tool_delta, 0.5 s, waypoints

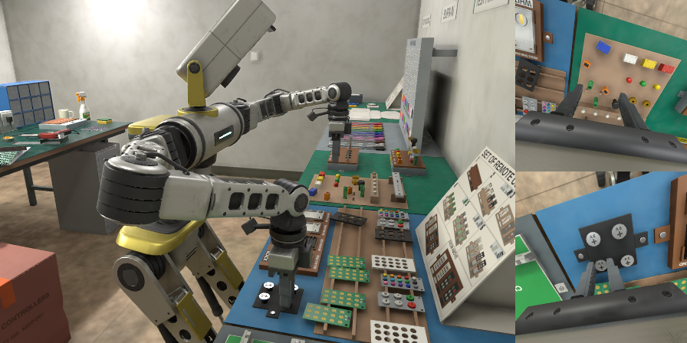R 54 474 675, 0 100 0, 30 0 95, 21. L 257 356 1280, 0 100 0, 25 0 97, 63. Base. Camera 1300, 0 30 95, 100 1 0

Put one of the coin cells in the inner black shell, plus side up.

R502510476500500500499 L500500500500500500500 B500500500
